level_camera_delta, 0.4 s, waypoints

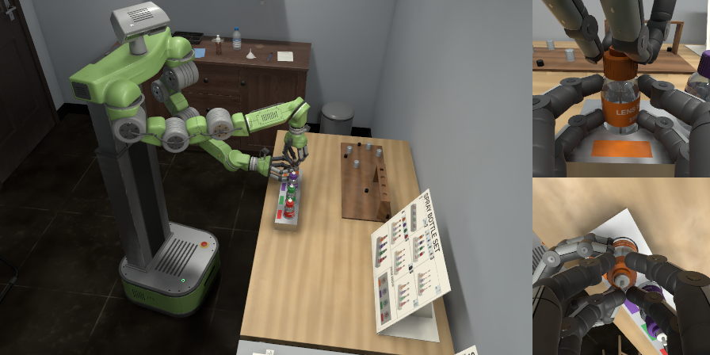R 142 1133 1448, 1 100 0, 80 -1 -61, 7, tips 18 -12 147, 18 11 146, -18 12 147, -18 -4 143. L 131 1184 1449, 99 9 -12, -12 1 -99, 27, tips 19 20 146, 18 -22 145, -18 -22 146, -18 22 146. Base. Camera 1254, 1 65 76, 100 -2 0

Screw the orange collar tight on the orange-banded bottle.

R498506500500499501533t500485500i500518500m500515500r500477504 L501501499500500500485t499485494i500523491m500525489r500475490 B500500500
